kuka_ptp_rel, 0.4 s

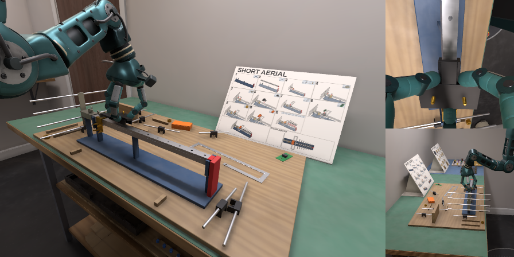R joints -21 -2 118 -22 -98 -137, 353 87 134, -19 9 -98, -85 48 21, 41, tips 0 -22 148, 18 11 148, -37 22 153. Torso joints 797. Base. Camera 40 -362 315, 78 50 -38, 56 -83 5

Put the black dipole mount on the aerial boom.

PTP_REL {A1 -1.68, A2 -4.15, A3 2.15, A4 -1.87, A5 5.44, A6 3.16}
GRIP(26.0)
